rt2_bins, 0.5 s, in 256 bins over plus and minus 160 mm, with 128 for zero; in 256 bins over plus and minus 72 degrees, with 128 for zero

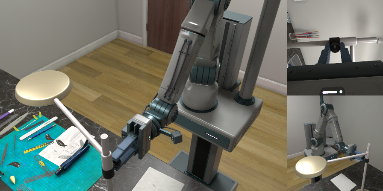R 651 88 376, 99 10 1, -1 2 100, 23. Camera 948 409 902, -62 -50 -61, -63 78 0

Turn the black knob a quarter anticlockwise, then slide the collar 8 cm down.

0 128 128 105 128 128 128 255
